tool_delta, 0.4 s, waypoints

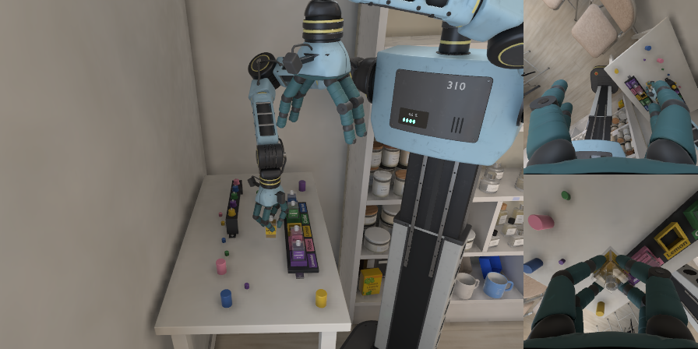R 3 612 863, -1 100 -1, 73 1 69, 11, tips 19 -13 129, 19 14 130, -19 14 130, -19 -13 130. L 89 199 560, 0 100 0, -77 0 64, 112, tips 19 66 131, 19 -66 131, -19 -66 131, -19 66 131. Base. Camera 741, -2 46 89, 100 4 0

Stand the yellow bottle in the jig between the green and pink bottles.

R541601513498500499489t499520490i500467480m500466479r500534478 L500500500500500500500 B500500500
